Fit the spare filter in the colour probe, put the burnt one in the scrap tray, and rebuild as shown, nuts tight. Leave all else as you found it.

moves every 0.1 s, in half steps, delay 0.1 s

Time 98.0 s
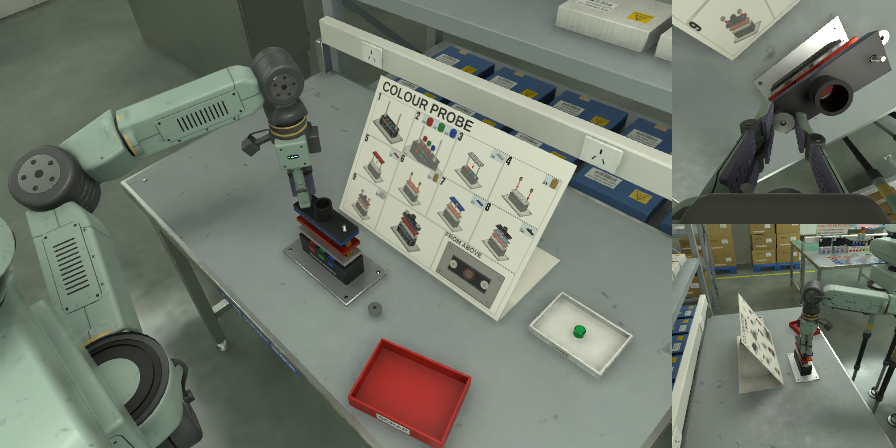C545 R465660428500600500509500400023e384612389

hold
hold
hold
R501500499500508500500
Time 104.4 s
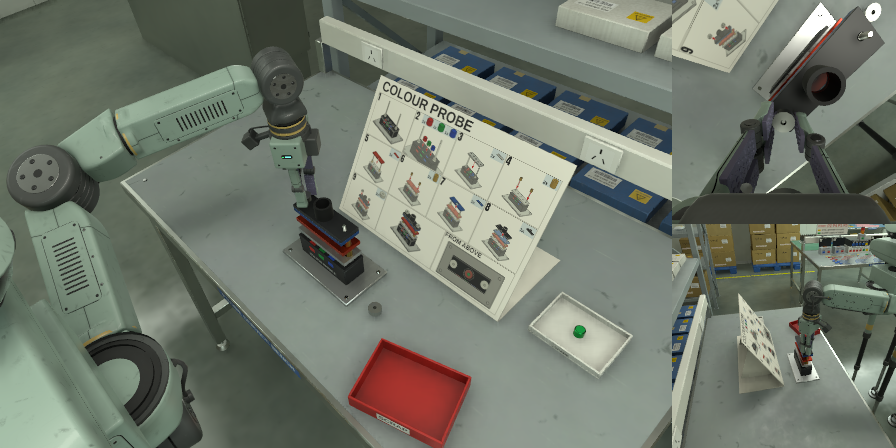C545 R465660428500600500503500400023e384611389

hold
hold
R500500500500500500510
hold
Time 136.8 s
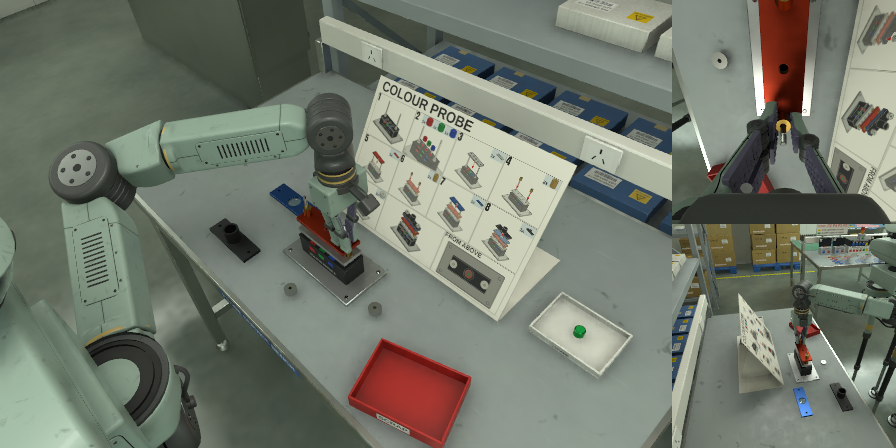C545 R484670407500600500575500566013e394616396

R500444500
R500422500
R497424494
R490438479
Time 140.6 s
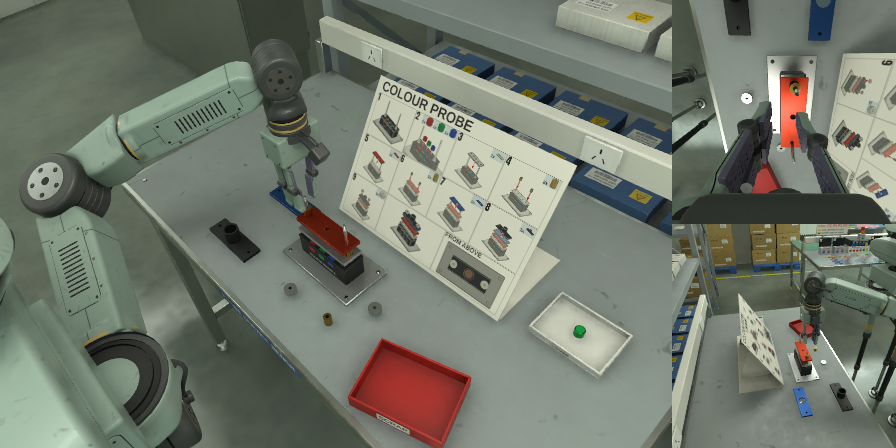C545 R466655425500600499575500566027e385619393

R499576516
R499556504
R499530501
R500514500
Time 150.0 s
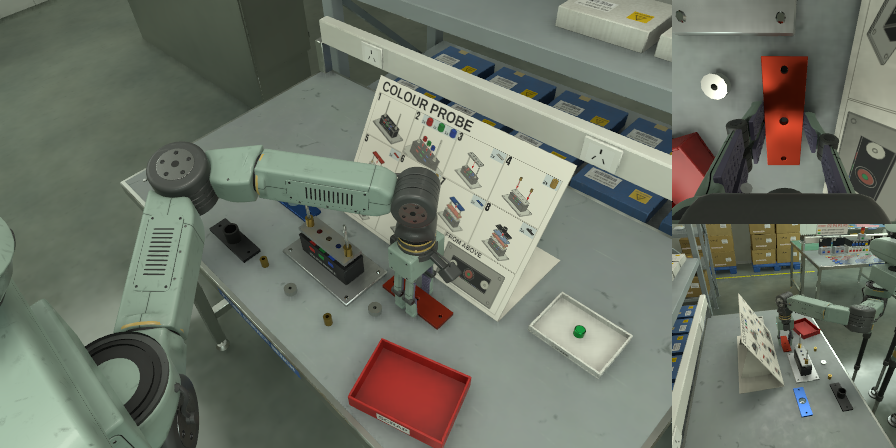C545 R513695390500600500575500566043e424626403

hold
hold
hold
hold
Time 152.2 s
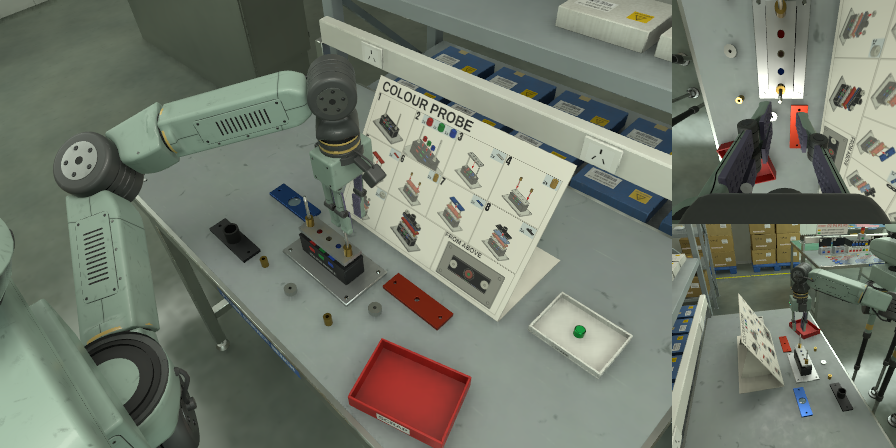C545 R485655406501600500575500566028e396613395

R496586501
R499586501
R500570500
R500550500
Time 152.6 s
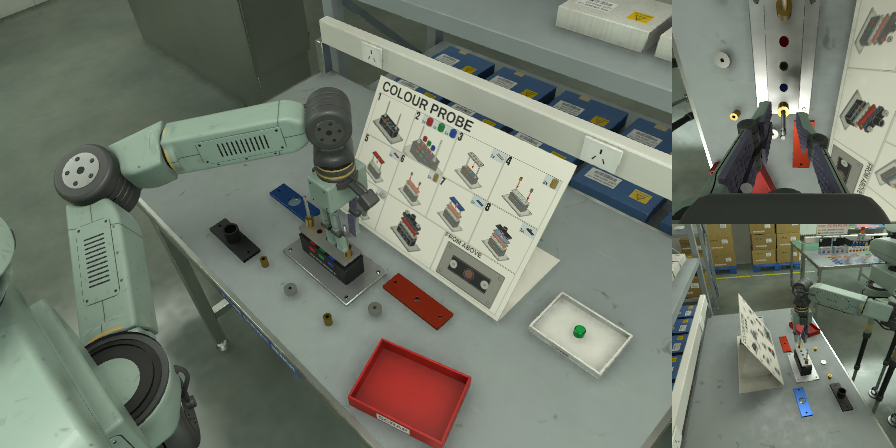C545 R484672407500600500575500566028e394621398

R500526500
hold
R500502500
R500500500500500500482
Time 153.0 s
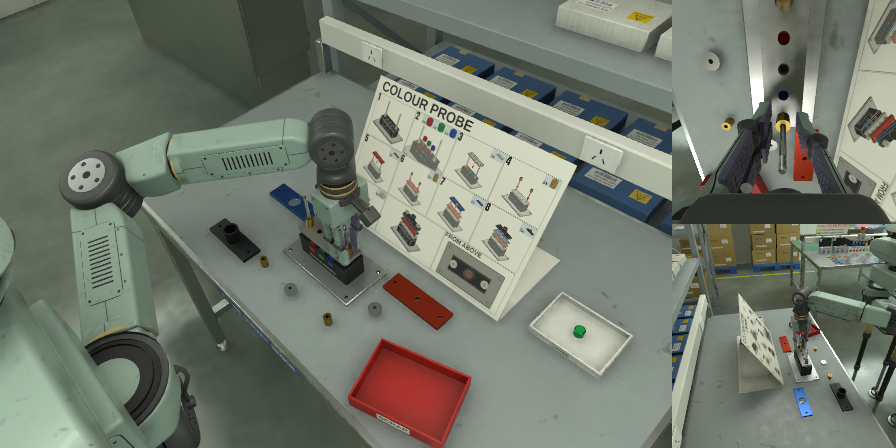C545 R484677407500600500575500566028e394622398

hold
R500500500
hold
hold
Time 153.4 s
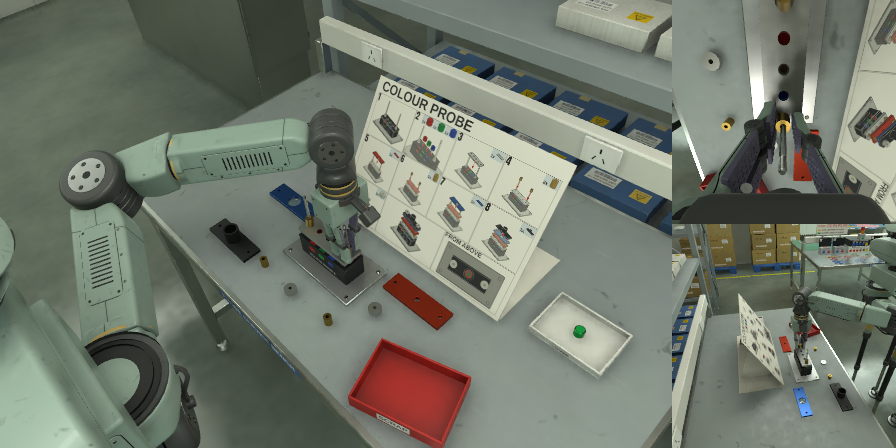C545 R484677407500600500575500566014e394622398

hold
R500500500500500500496
R500500500500500500505
hold
hold
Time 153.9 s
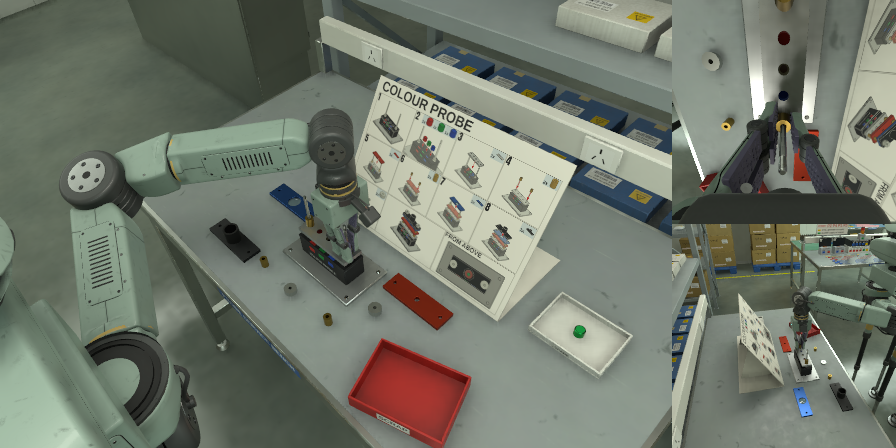C545 R484677407500600500575500566013e394622398

hold
hold
R500474500
R500448500
R500430500
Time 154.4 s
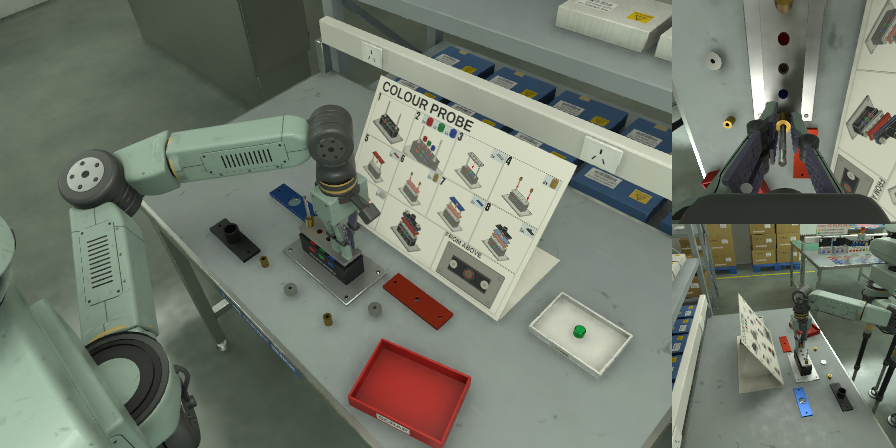C545 R484672407500600500575500566013e394620397

R500426500
R499424499
R496426496
R484446485e490470482
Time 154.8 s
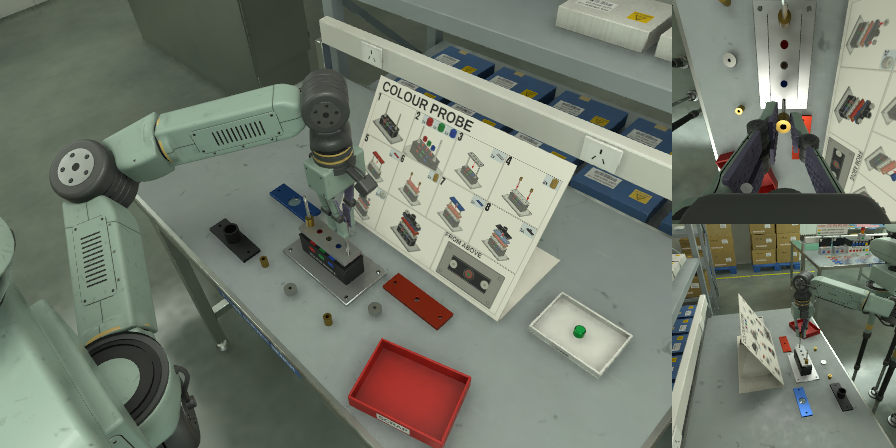C545 R484658407500600500575500566013e395615396

R470476473
R456520462
R447556457
R446582455
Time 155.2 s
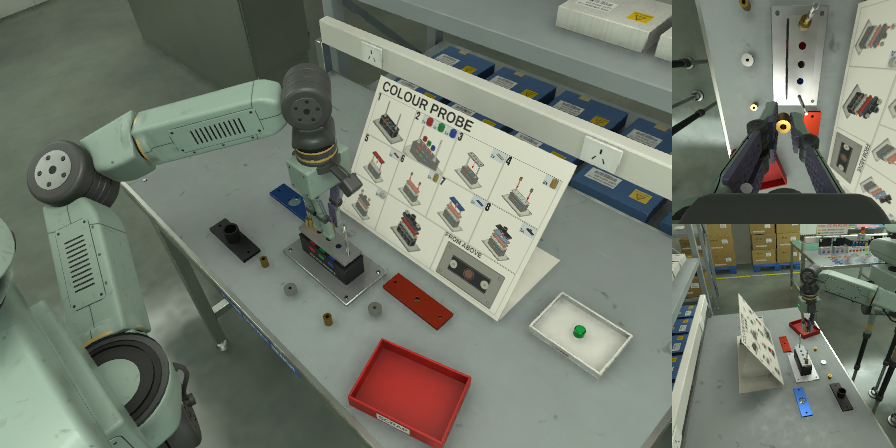C545 R475658400500600501575500566013e386613391

R453590459
R459598465
R467598473
R477596480
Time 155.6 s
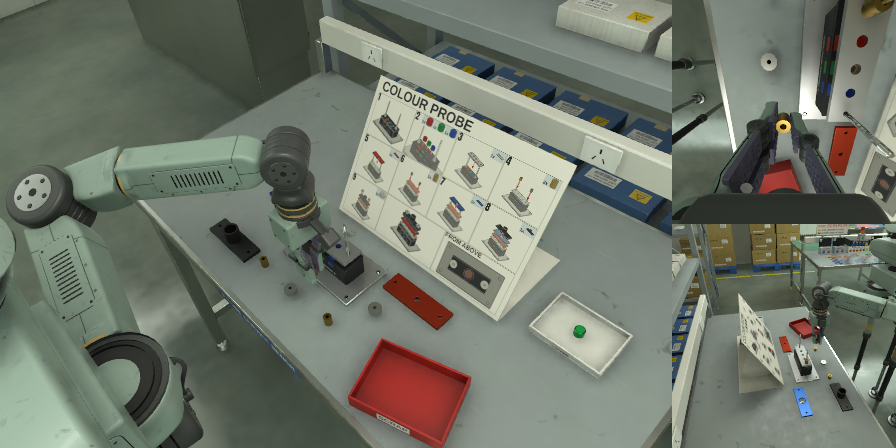C545 R466678392500600500575500566013e376623390

R489592489
R494572494
R499550499
R500526500
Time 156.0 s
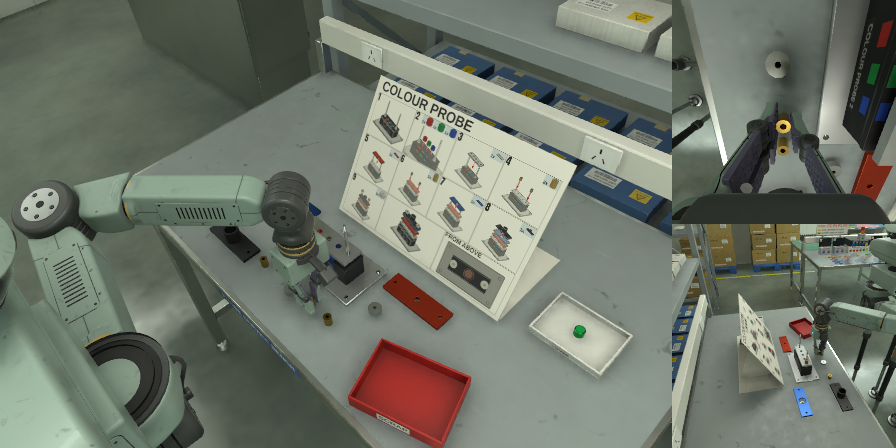C545 R465694391500600500575500566013e374630391

R500510500500500500514
R500502500
hold
hold
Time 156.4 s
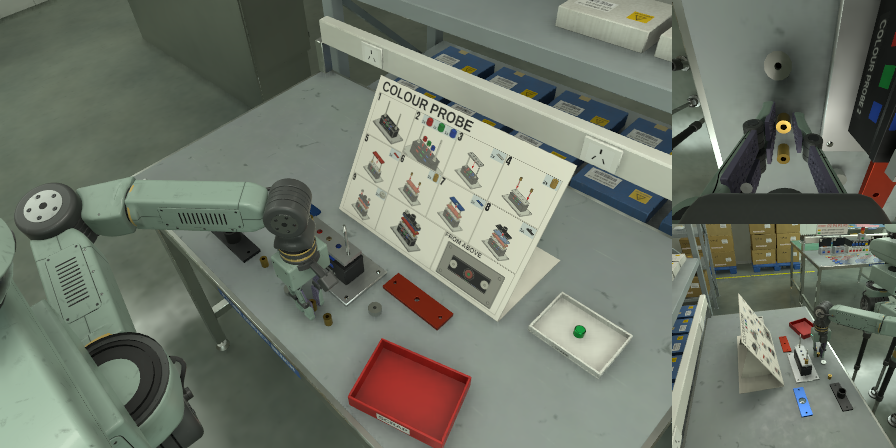C545 R465695391500600500575500566027e374630391

hold
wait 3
R500472503
R500442506
R499418518
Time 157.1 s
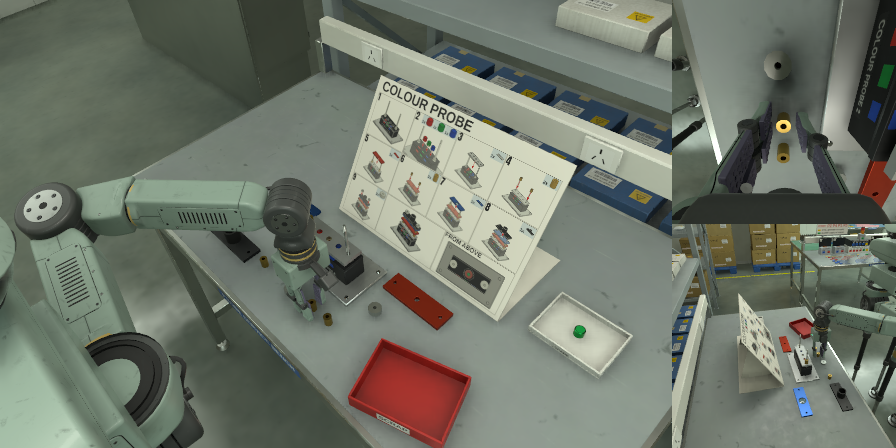C545 R465691391500600500575500566028e374628390

R500410531500500500500
R500406548
R502412558
R501422568
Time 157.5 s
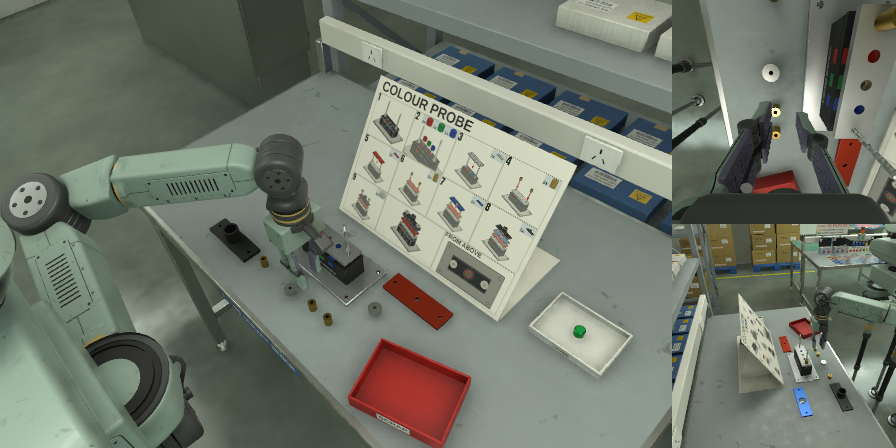C545 R465673398500600500575500566028e376621389

R502426578
R502434586
R501444588
R501468585
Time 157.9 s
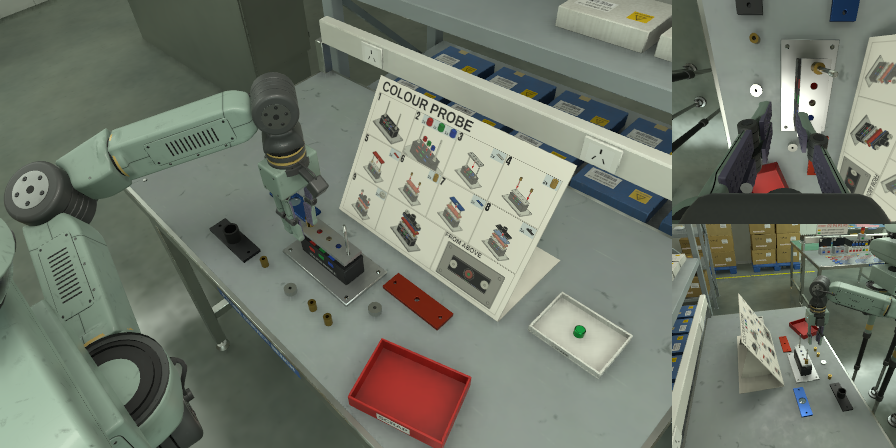C545 R465658415500600499575500566028e381617391

R501490576
R500528551
R502560524
R501580507
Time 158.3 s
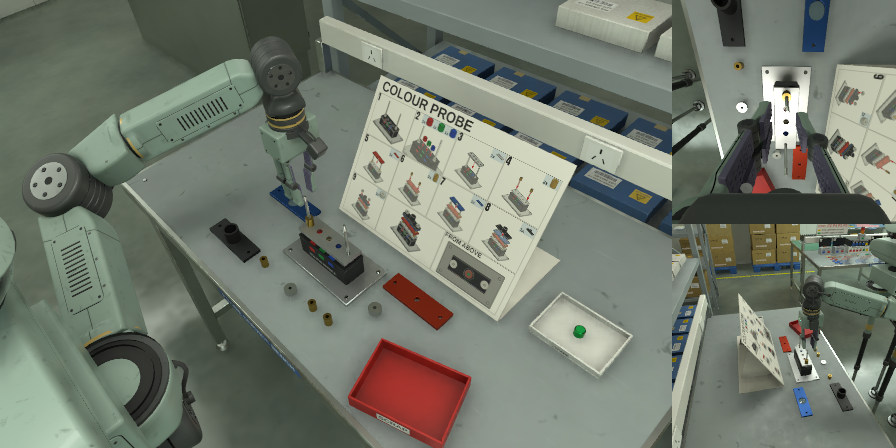C545 R465659428500600499575500566028e384620393

R499586501
R499570499
R500550500e489516500
R500526500
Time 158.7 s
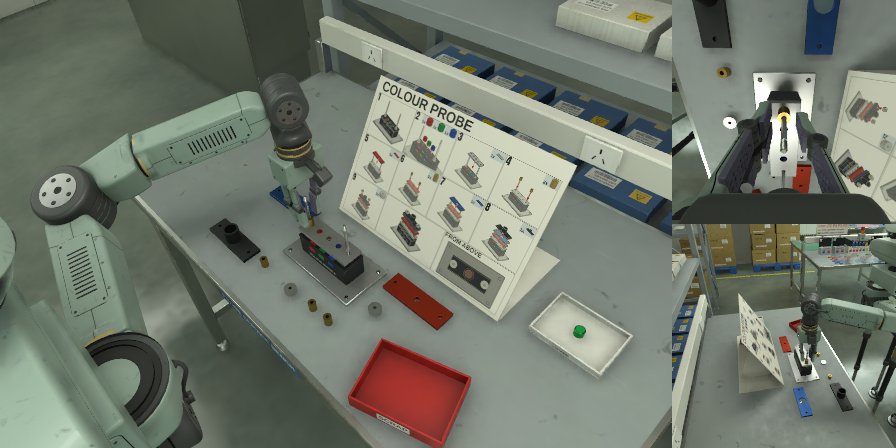C545 R465674428500600500575500566028e382626394

hold
hold
hold
R501500501500500500482
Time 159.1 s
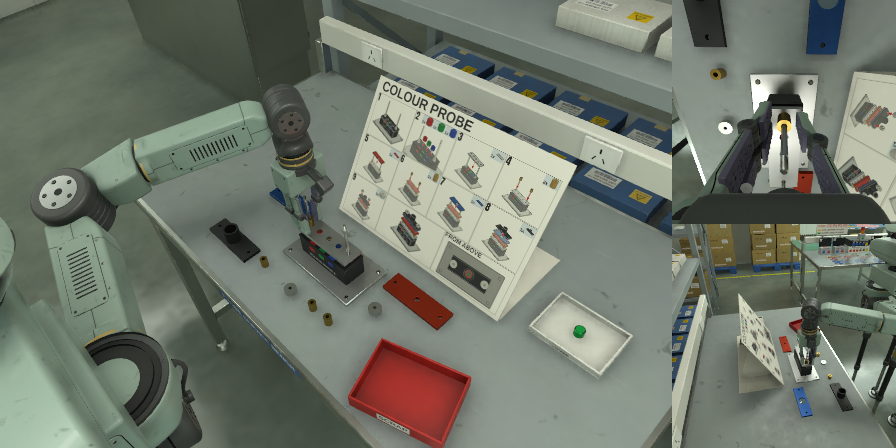C545 R465677428500600500575500566028e382626394

hold
hold
hold
hold
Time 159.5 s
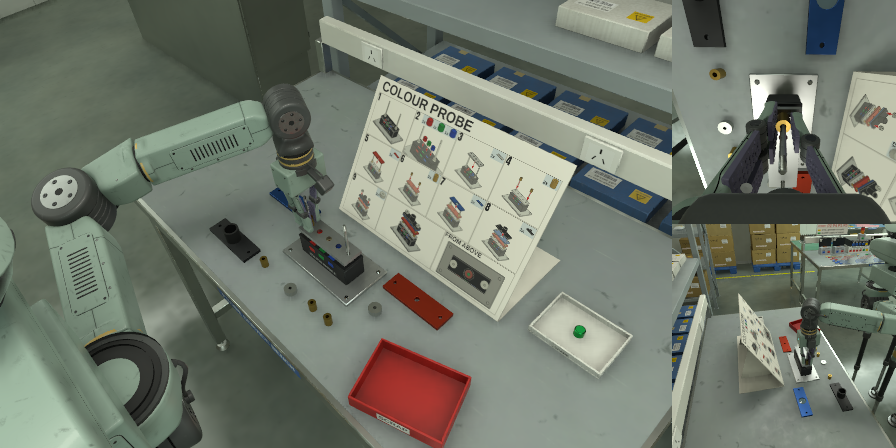C545 R465677428500600500575500566014e382626394

hold
R500500500500500500496
R500500500500500500505
hold
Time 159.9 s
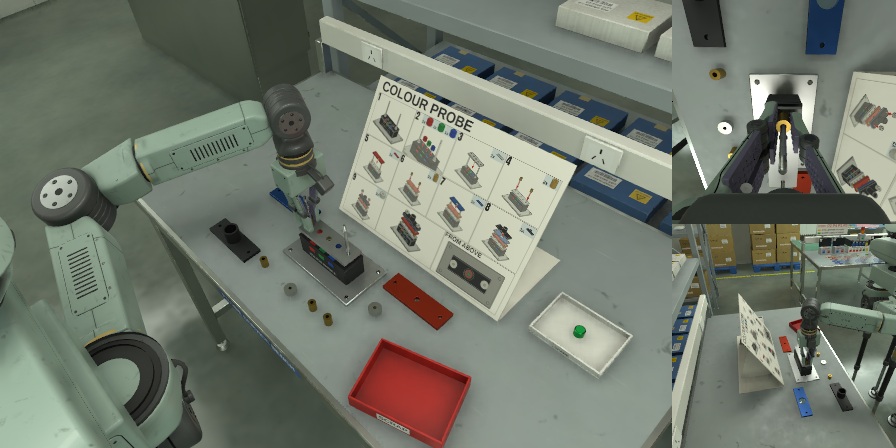C545 R465677428500600500575500566013e382626394

hold
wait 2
R499474499
R499448499
R500428500
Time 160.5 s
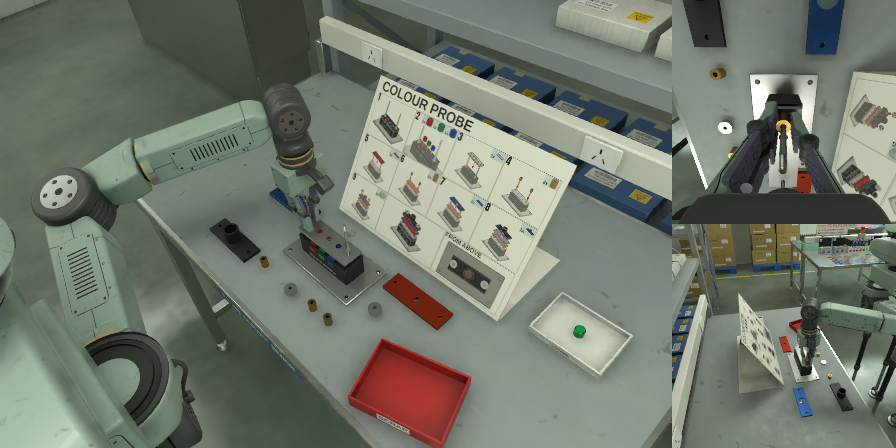C545 R465673428500600500575500566013e382624394

R501426499
R499424499
R496426496
R484446485
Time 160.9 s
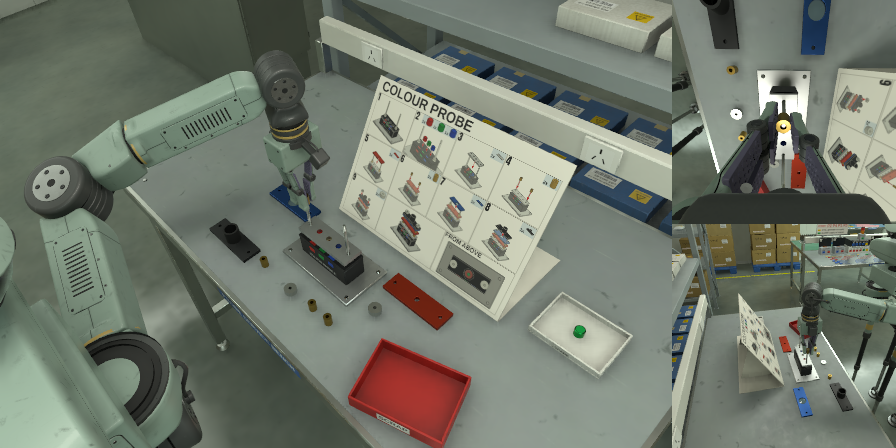C545 R465660428500600500575500566013e384619393

R470476473
R456522462
R447558457
R449580455
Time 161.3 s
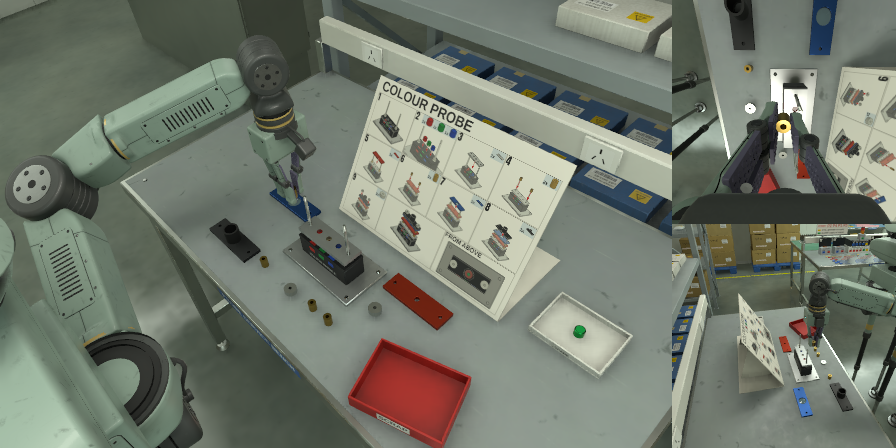C545 R458656422500600501575499566013e375618388

R454588458
R461594465
R467600471
R477598480
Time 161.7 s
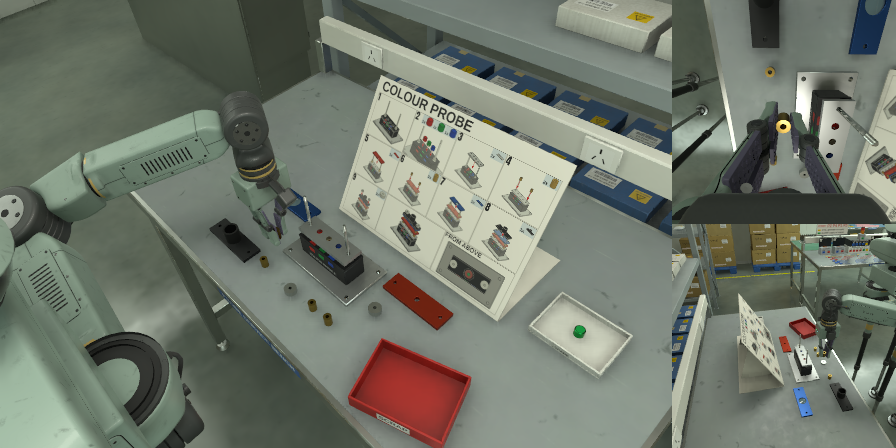C545 R449675414500600500575500566013e364629383

R486592489
R494572494
R499552499
R500528500
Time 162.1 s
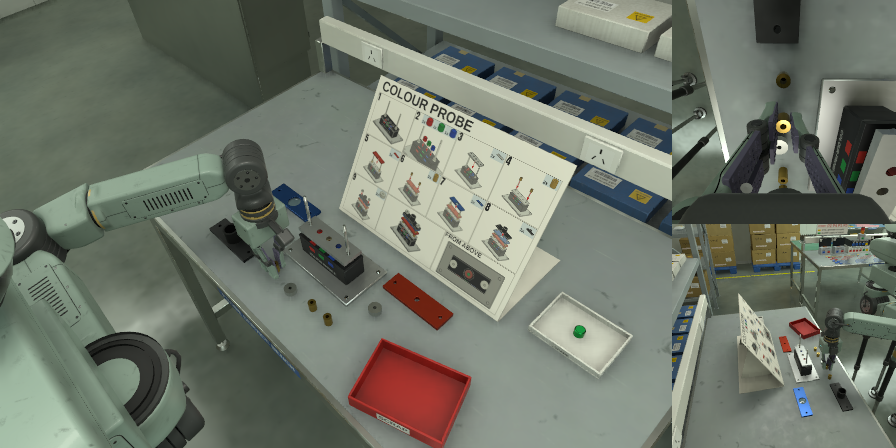C545 R447693411500600500575500566013e361636383

R500512500500500500514
hold
hold
hold
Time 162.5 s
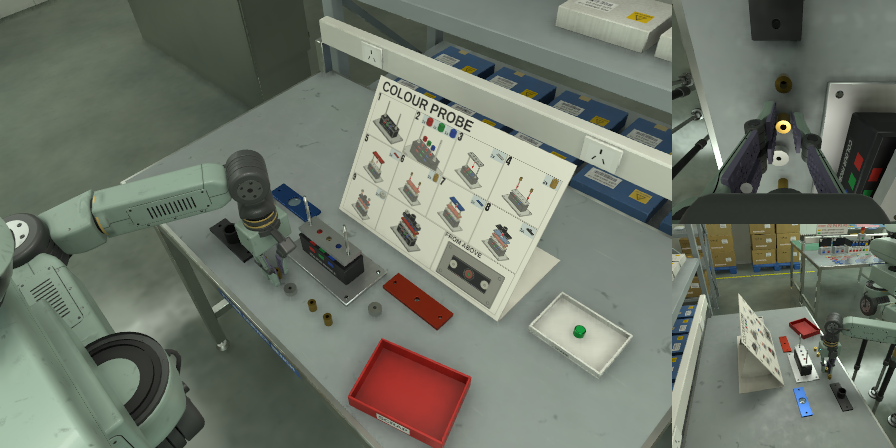C545 R447695411500600500575500566025e361637383

hold
hold
R500474500
R500444500500500500528
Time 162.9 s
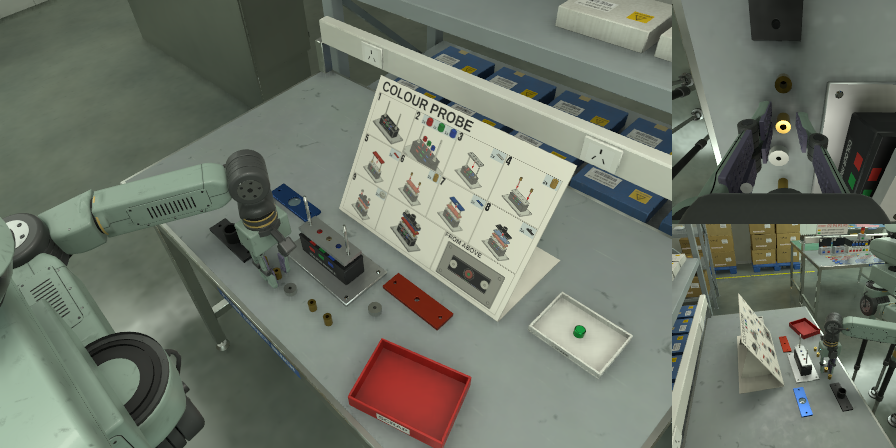C545 R447693411500600500575500566028e361636383

R503418500
R507404501
R518402504
R534410508
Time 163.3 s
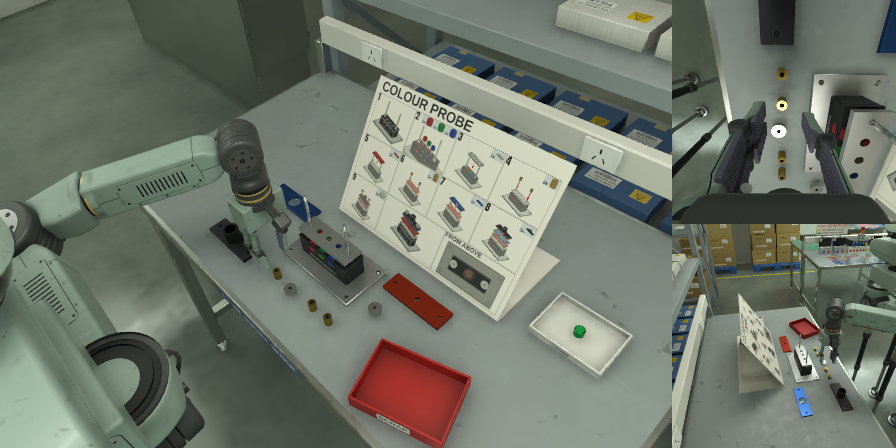C545 R448675412500600500575500566050e364627382

R561430512
R579458516
R591494519
R588524519
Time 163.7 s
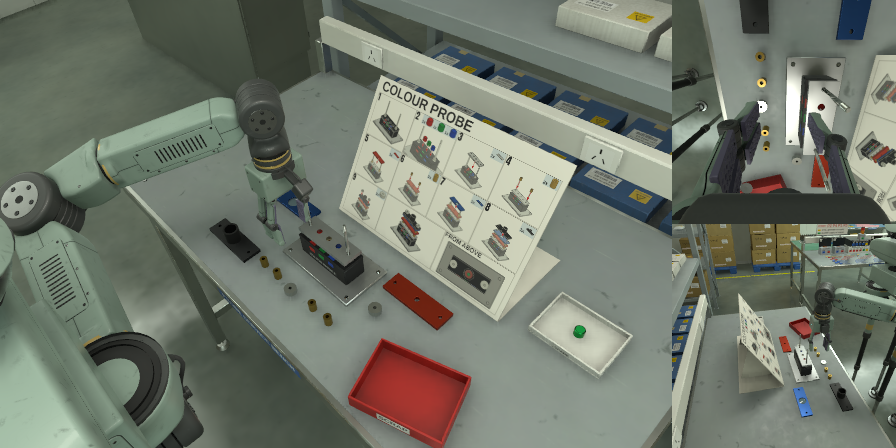C545 R463665415500600500575500566056e378620390

R572546515
R551556511
R526554505
R509544503
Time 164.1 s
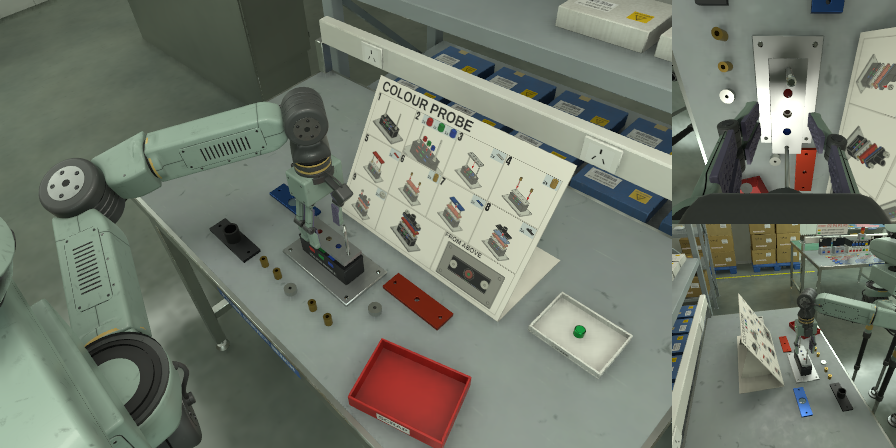C545 R474675417499600499575501566056e387624396

R500526500
hold
R500502500
hold
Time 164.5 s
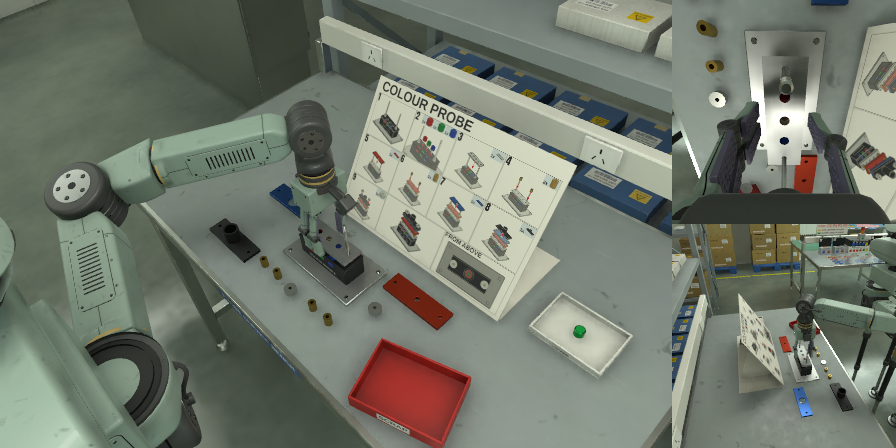C545 R474679417500600500575500566056e387626396

R500500500500500500483
R500500500
hold
hold
hold
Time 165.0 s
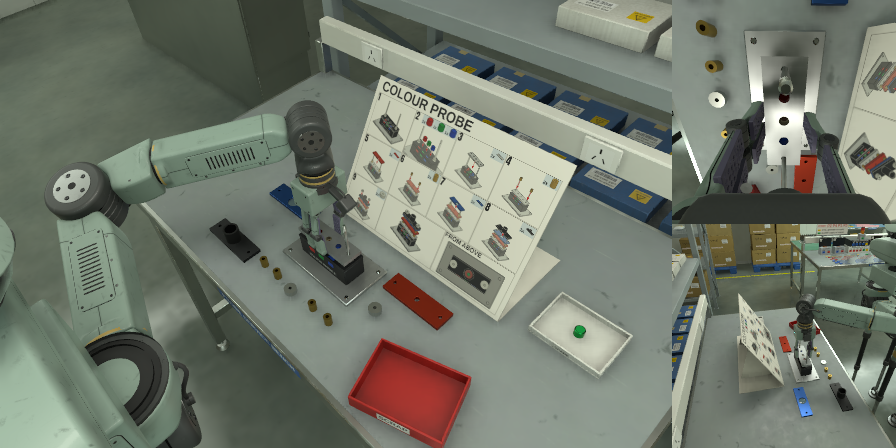C545 R474679417500600500575500566044e387626396

hold
R500500500500500500494
hold
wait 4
R500476500
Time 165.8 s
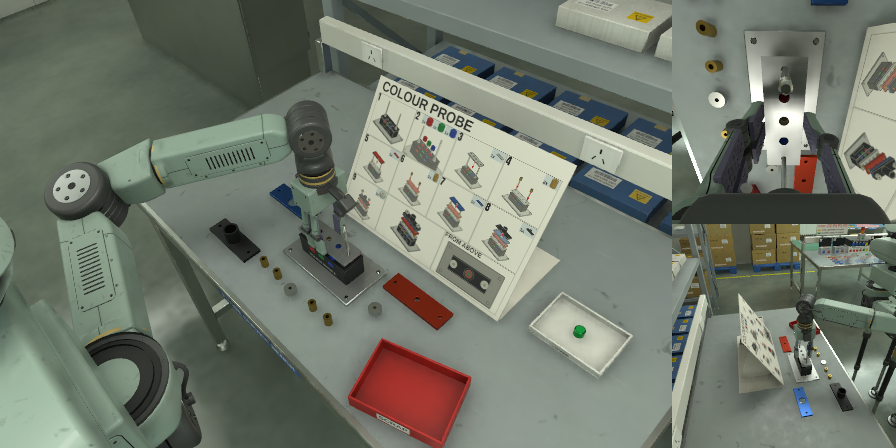C545 R474679417500600500575500566044e387626396

R500450500
R500430500
R500426500
R500424500
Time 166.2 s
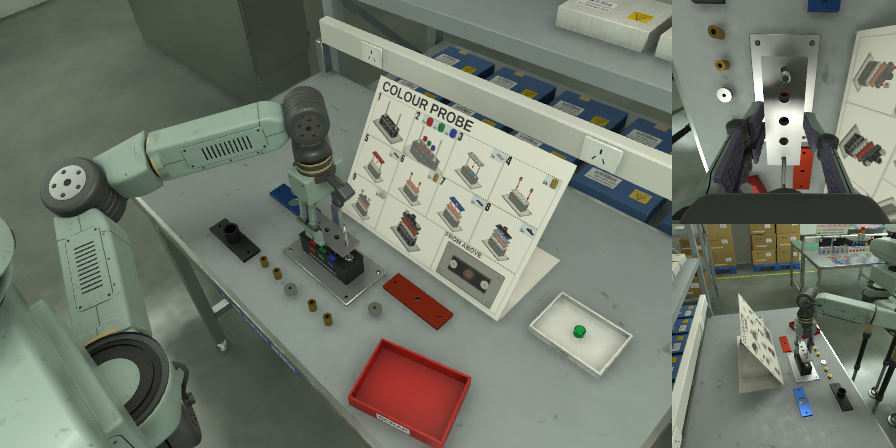C545 R474670417500600500575500566044e387622395

R500426500
R497432500
R492442506
R471454527
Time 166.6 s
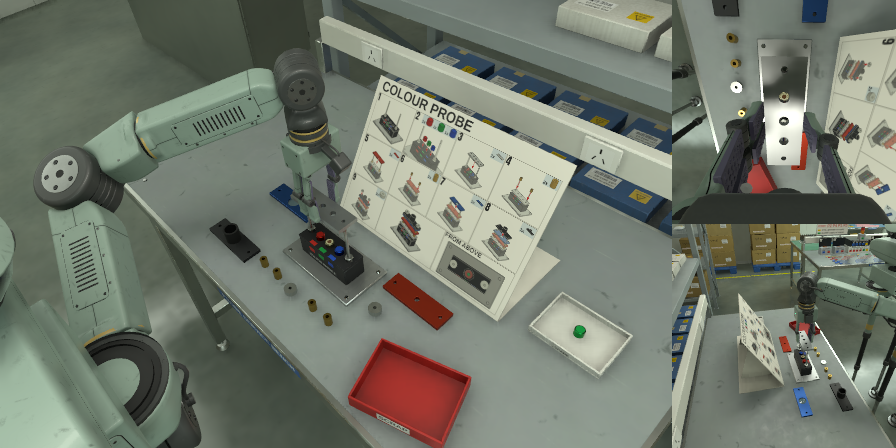C545 R474654417500600500575500566044e390614393

R447470549
R430488563
R420504570e460512486
R421520569
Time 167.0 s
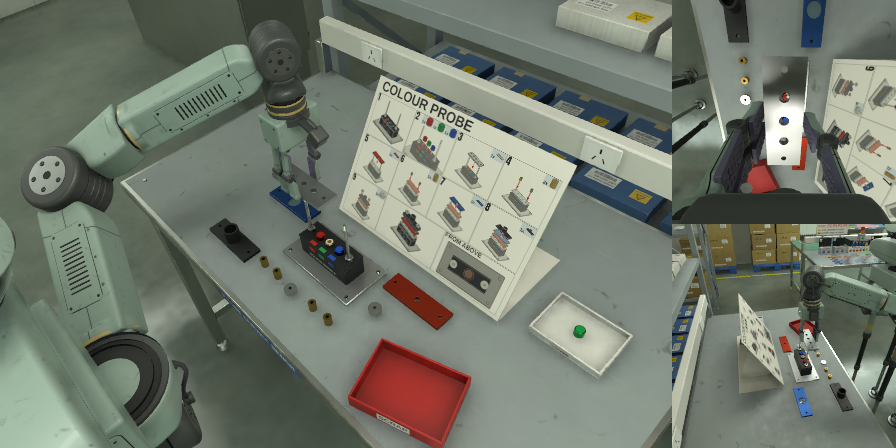C545 R463648428500600499575500566044e383615391

R423532567
R428550564
R437564556
R447578549
